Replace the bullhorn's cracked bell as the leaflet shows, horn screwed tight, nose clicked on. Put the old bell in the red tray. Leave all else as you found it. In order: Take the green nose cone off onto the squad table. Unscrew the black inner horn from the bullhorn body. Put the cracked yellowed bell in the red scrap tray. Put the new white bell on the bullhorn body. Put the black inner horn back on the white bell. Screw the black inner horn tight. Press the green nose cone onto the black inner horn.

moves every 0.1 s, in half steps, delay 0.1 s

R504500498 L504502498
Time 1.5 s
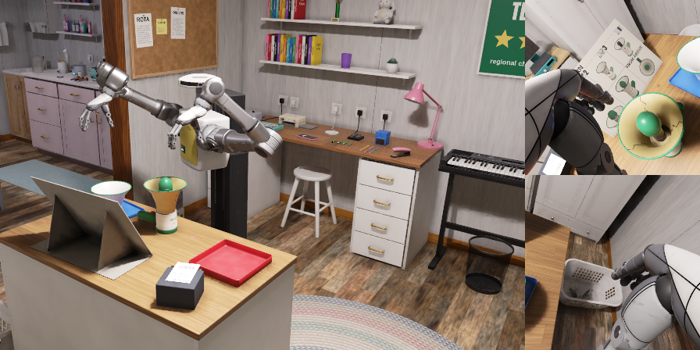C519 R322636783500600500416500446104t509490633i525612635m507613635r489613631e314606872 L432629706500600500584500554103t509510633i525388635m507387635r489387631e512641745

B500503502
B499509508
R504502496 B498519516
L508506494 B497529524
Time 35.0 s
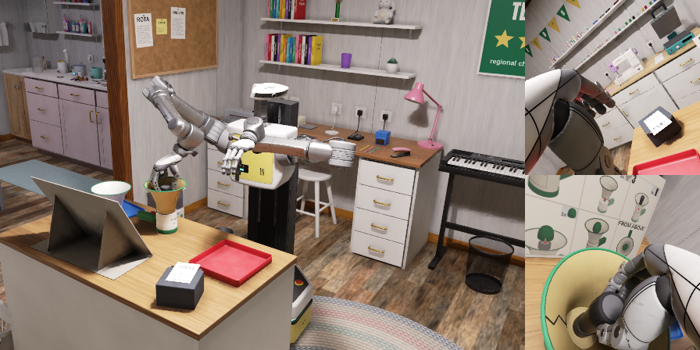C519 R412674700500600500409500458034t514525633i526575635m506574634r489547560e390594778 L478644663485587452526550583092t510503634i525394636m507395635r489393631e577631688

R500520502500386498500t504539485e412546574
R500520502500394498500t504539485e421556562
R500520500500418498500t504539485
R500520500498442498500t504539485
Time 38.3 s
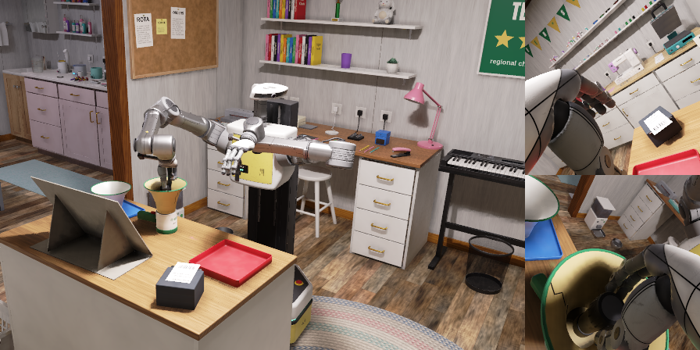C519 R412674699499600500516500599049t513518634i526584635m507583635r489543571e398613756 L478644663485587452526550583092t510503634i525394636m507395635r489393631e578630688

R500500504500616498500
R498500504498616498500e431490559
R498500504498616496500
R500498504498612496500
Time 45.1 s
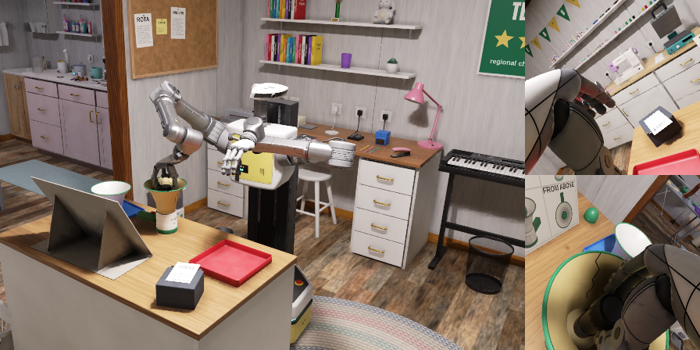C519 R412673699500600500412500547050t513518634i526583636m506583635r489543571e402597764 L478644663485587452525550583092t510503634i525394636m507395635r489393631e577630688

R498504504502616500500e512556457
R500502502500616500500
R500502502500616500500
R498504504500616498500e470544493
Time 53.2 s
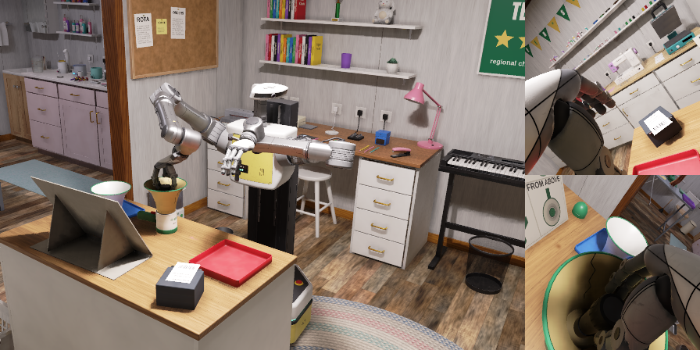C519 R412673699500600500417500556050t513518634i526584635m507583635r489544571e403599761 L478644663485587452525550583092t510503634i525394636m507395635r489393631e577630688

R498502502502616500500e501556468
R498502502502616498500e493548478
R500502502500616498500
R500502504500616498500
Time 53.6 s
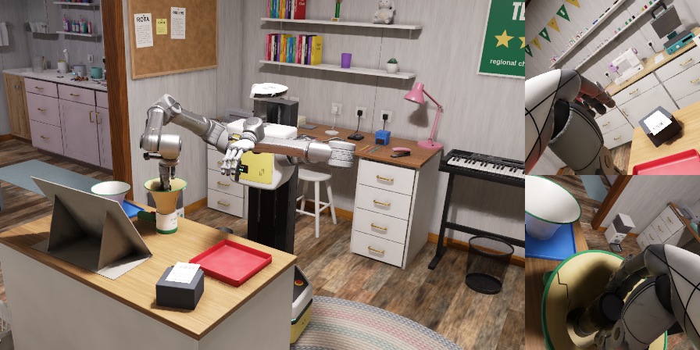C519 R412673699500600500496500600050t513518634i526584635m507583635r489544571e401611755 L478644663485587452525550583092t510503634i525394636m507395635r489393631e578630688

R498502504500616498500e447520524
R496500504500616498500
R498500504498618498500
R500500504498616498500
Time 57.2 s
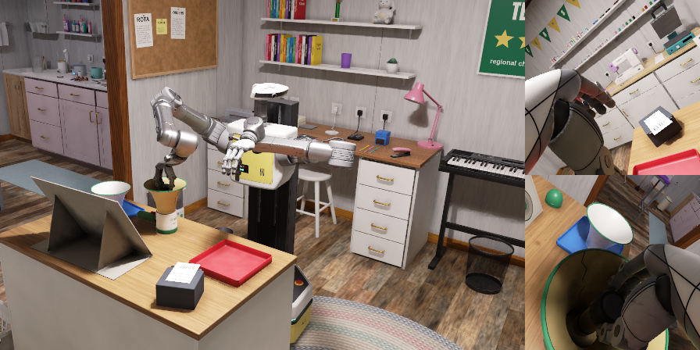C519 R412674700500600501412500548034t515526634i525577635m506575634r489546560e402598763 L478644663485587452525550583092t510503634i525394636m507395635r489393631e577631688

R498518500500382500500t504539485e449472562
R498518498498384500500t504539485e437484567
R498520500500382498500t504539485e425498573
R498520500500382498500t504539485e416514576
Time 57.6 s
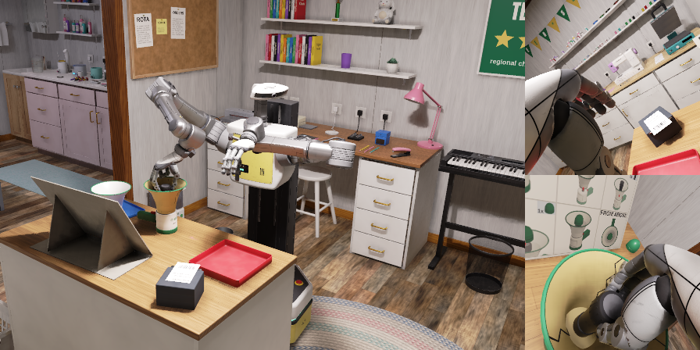C519 R412673699499600500406500467034t515526634i525577635m506575634r489546560e390593778 L478644663485587452525550583092t510503634i525394636m507395635r489393631e577631688

R498520500500384498500t504539485
R500520502500388498500t504539485
R500520502500396498500t504539485
R500520500498416498500t504539485
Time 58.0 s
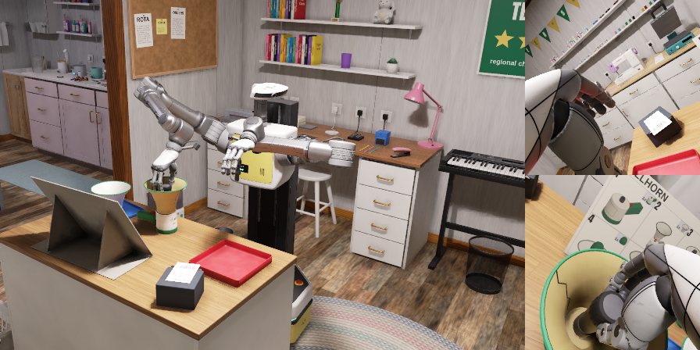C519 R412673700499600501450500413034t515526634i525577635m506575634r489546560e377598789 L478644663485587452526550583092t510503634i525394636m507395635r489393631e577631688

R500518500498442498500t504539485e461542528
R500506502500468498500t504539485e481520515
R500494502t504539485
R502480500t504539485
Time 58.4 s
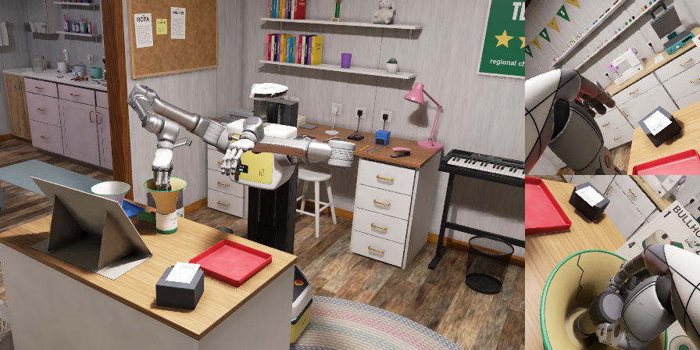C519 R412673700499600500492500400034t515526634i525577635m506575634r489546560e369605796 L478644663485587452526550583092t510503634i525394636m507395635r489393631e577631688

R502470502t504539485
R502476504t504539485
Rt504539485
Rt504539485
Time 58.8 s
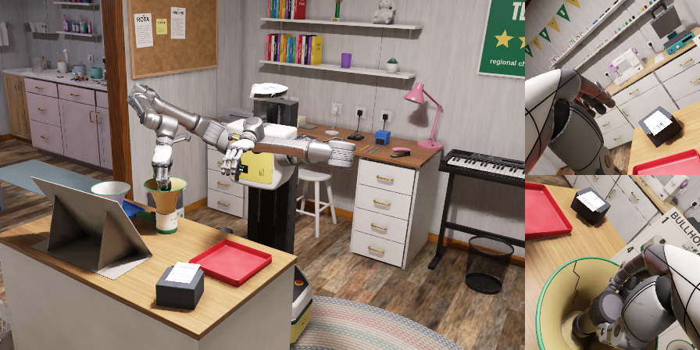C519 R412669699499600500493500400034t515526634i525577635m506575635r489546560e368605798 L478644663485587452525550583092t510503634i525394636m507395635r489393631e578630688

Rt504539485
R502502502t504539485
Rt504539485
Rt504539485
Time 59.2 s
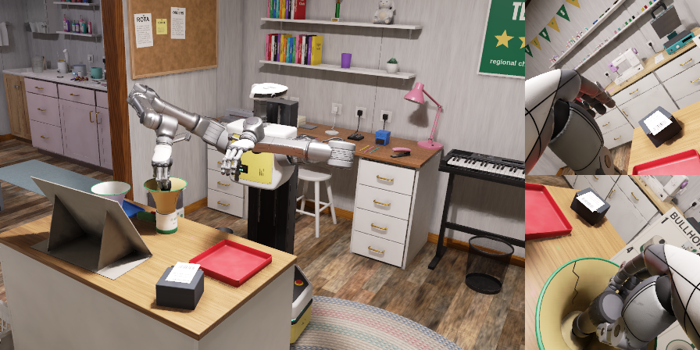C519 R412669699499600500493500400034t515526634i525577635m506575635r489546560e368605798 L478644663485587452526550583092t510503634i525394636m507395635r489393631e578630688

R502502502t504539485
R502502502t505539485
Rt505539485
Rt505539485
Rt505539485
R502492502t505539485 L496504510500502500500t500497500i500503500m499503500r500504500
R502476502t505539485 L485506521500506500500t501494500i500506500m499507500r500507500
R502452502t505539485 L470510537500510500500t501491500i500509500m500509500r500510500
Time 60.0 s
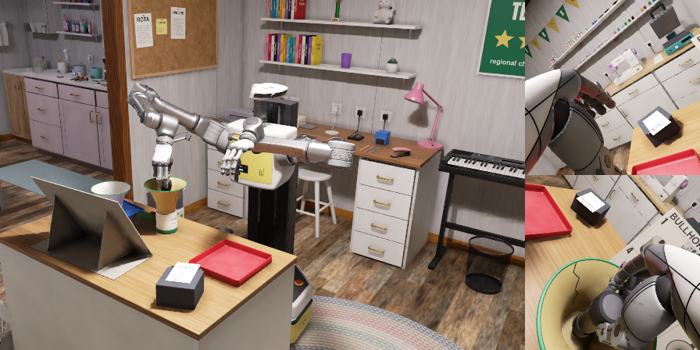C519 R412668699499600500493500400034t515526634i525577635m506575635r489546560e368604798 L477645664485587452526550583088t510501634i525397636m506397635r489396631e577630688

R502430504t505539485 L455516554500514500500t502490500i500510500m500510500r500510500e461498488
R498410504t505539485m499481493 L443520569500518500500t502490500i500510500m500510500r500510500e449498486
R492396506t505539485 L434522579500522500500t502489500i500510500m500511500r500510500e437502485
R478392509t505539485 L428526585500524500500t502490500i500510500m500511500r500511500e427508485
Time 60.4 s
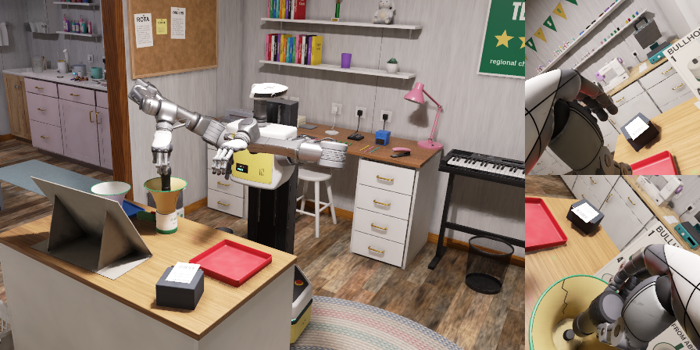C519 R412652700499600500493500400034t515526634i525577635m506575635r489546560e370601800 L467648676480587454535550579063t512489634i525409636m506410636r489409631e570630686

R459398512t505539485 L428524585500524500500t502490500i500511500m500511500r500511500e423508486
R437410515t505539485 L426526587500524500500t501491500i500511500m500505500r500510500e416506490
R423424518t505539485 L426526587500524500500t501493500i500505500m500505500r500505500
R417442520t505539485 L428526587500524500500t500498500i500503500m500504500r500503500
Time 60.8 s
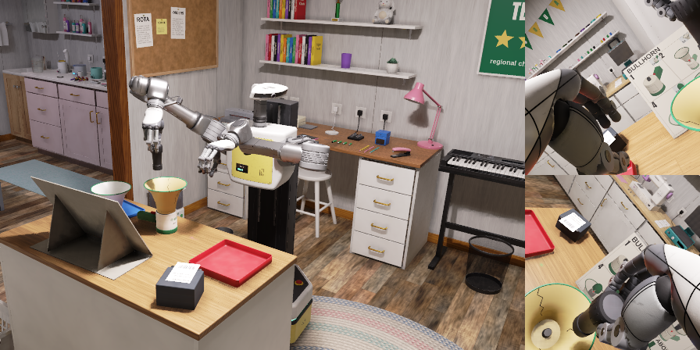C519 R399630702500600500493500400034t515526634i525577635m505575635r489546560e370597807 L449653696472586458550550571036t514476634i525424636m506422636r489423631e548632683

R423454520t505539485 L428524587500526500500t500502500i500502500m500501500
R439466515t505539485 L434524579502524500500t500495499i500505499m500502499e424508506
R459478510t504539485 L443520567502520502500t500499500i500501500m500501500
R480488507t504539485 L458516552502516502500t500499500m500501500
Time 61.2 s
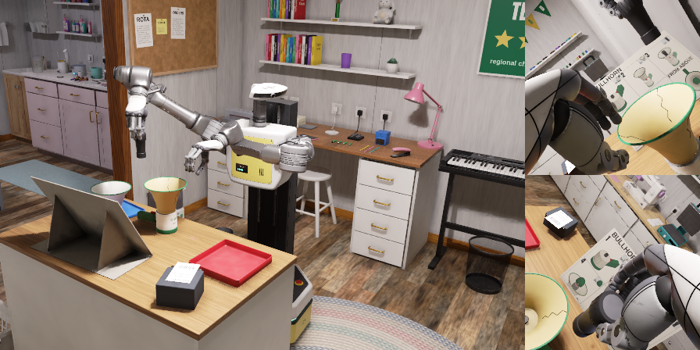C519 R386622705500600500493500400034t515526634i525577635m505575635r489546560e368599810 L436657711466587463560550563031t515473634i525427635m506424635r489424631e535634684

R494494504t504539485 L472512537500512502500i500498500
Rt504539485e504494498 L485506523
Rt504539485 L496504510500502500500
Rt504539485
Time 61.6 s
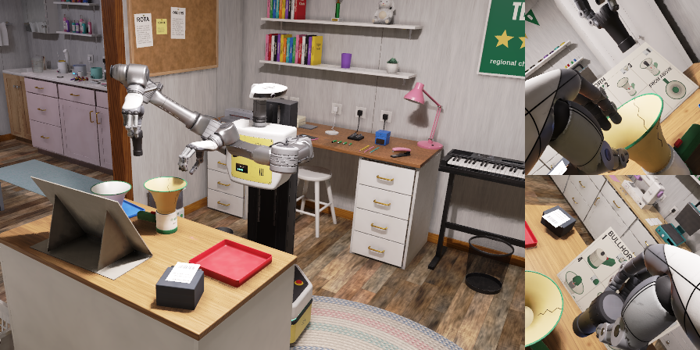C519 R384621706500600500493500400034t515526634i525577635m505575635r489546560e368599811 L430659718463586465563550559032t515474634i525425635m506425635r489424631e526636685

Rt504539485 L504502500
Rt504539485
Rt504539485
Rt504539485
R504500500t504539485 L504500500
Rt504539485
Rt504539485
Rt504539485 L504502500
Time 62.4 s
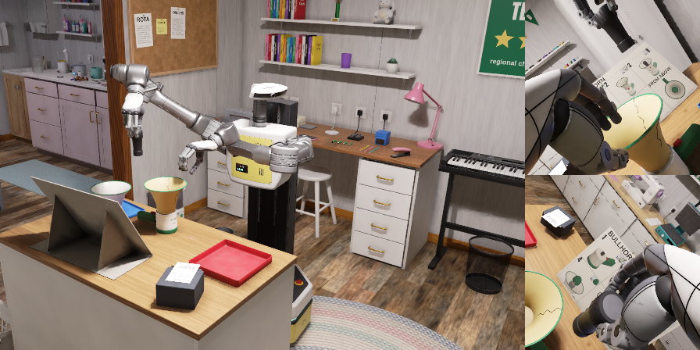C519 R384621706499600500493500400034t515526634i525577635m505575635r489546560e368598811 L430659717464587466564550559032t515474634i525425635m506425635r489424631e526636685

Rt504539485
Rt504539485 L502504500
Rt504539485 L496516496
Rt504539485 L488532489
Rt504539485 L481548481e500530494
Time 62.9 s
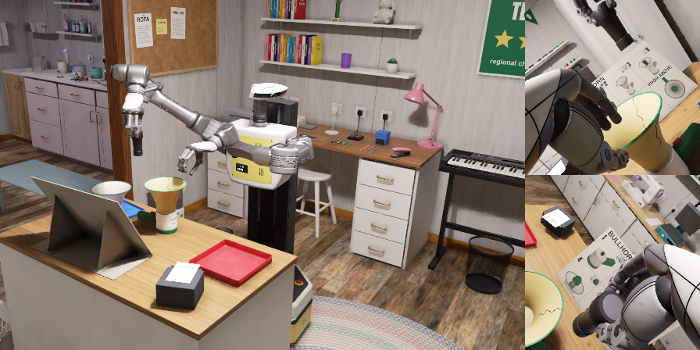C519 R384621706499600500493500400034t515526634i525577635m505575635r489546560e368598811 L430661717464587466564550559032t515474634i525425635m506425635r489424631e526637685

Rt504539485 L477560477
Rt504539485 L477562477
Rt504539485 L479560479
Rt504539485m501481492 L481554481
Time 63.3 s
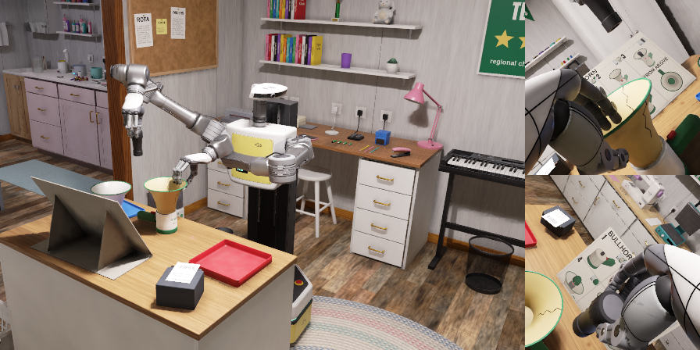C519 R384621706499600500493500400034t515526634i525577635m505575635r489546560e368598811 L424673712464587466564550559033t515474634i525425635m506425635r489424631e525645684

Rt504539485 L485548483e498530500
Rt504539485 L487540487e500522496
Rt504539485 L490530490e500518500
Rt504539485 L496520494e502514498
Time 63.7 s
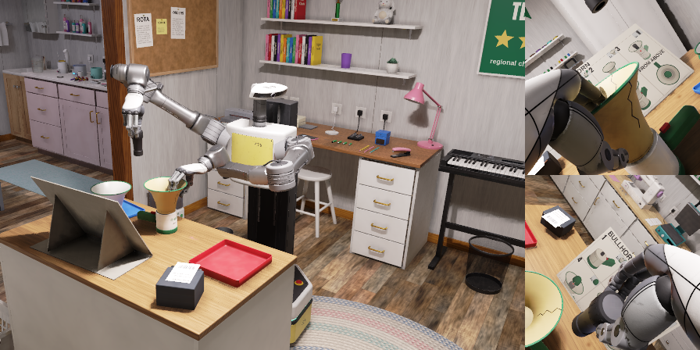C519 R384621706499600500493500400034t515526634i525577635m507575635r489546560e368598811 L420683708464587466564550559033t515474634i525425635m506425635r489424631e523653684

Rt504539485 Le504500496
Rt504539485
Rt504539485
Rt504539485 Lt500499500i500501500m500502500r500501500
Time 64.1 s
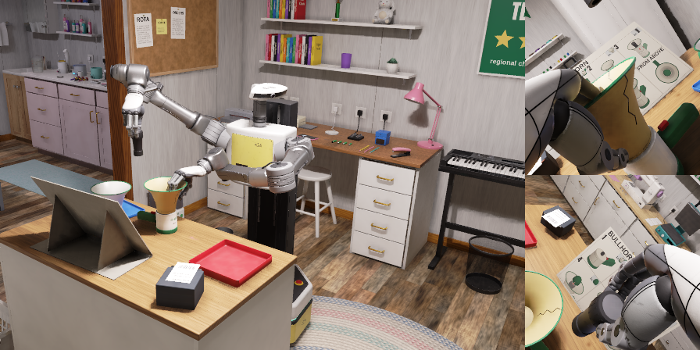C519 R384621706499600500493500400034t515526634i525577635m507575635r489546560e368598811 L420684708464587466564550559032t515474634i525425635m506425635r489425631e524653684

Rt504539485 Lt501496500i500504500m500505500r500505500
Rt504539485 Li500504500m500505500
Rt504539485 Lt501496500i500504500m500505500r500505500
Rt504539485 Lt500497500i500504500m500505500r500505500
Rt504539485 Lt500497500i500504500m500505500r500505500
